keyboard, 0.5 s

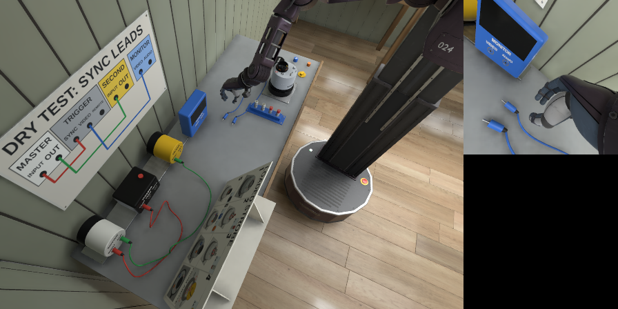R 30 784 702, -1 100 -3, -89 0 45, 24, tips 13 21 104, 20 58 105, 5 57 105, -9 33 55, -18 32 50. Base. Camera 1644, 4 87 49, 100 -5 0

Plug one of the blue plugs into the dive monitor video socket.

> a10 f38 s21 e2 x1
